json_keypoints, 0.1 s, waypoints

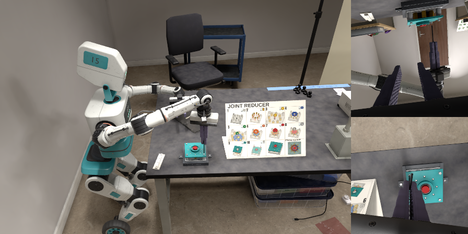R 569 -287 150, 0 0 -100, -96 27 0, 3. L 461 -54 162, 0 -100 -1, 100 0 0, 36. Base. Camera 451 -1253 990, -2 82 -57, 100 -2 -6
{"right": {"points": [568.3, -287.2, 270.4, 580.1, -289.9, 150.4, 557.6, -283.6, 150.3]}, "left": {"points": [460.7, 65.9, 162.8, 489.1, -54.0, 162.1, 432.9, -54.2, 162.2]}, "base": [0.0, 0.0, 0.000]}

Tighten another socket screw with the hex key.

{"right": {"points": [567.9, -287.3, 269.6, 577.0, -282.1, 149.7, 559.0, -290.8, 149.6]}, "left": {"points": [461.4, 65.3, 163.3, 489.2, -54.8, 162.3, 433.0, -54.6, 162.3]}, "base": [-0.1, 0.0, 0.000]}
